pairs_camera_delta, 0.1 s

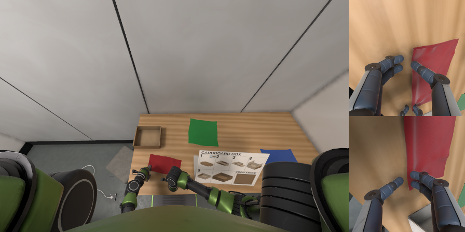R 3 447 844, 6 22 97, 16 -97 21, 14, tips 0 -16 145, 12 15 147, -12 15 147. L -187 420 861, 8 36 93, 32 -89 32, 15, tips 0 17 145, 12 -15 147, -12 -15 146. Base. Camera 971, 0 -56 -83

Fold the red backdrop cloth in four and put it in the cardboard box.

R: position x=-1 y=+0 z=-4 grip=+3 thumb thumb_x=+0 thumb_y=-3 thumb_z=+1 index index_x=+0 index_y=+2 index_z=+0 middle middle_x=+0 middle_y=+2 middle_z=+0 | L: position x=+0 y=-1 z=-3 rotation rx=+0.0 ry=-0.1 rz=+0.7 grip=+2 thumb thumb_x=+0 thumb_y=+2 thumb_z=+0 index index_x=+0 index_y=-2 index_z=+0 middle middle_x=+0 middle_y=-2 middle_z=+0 | base forward=+0 left=+0 turn_left=+0.0
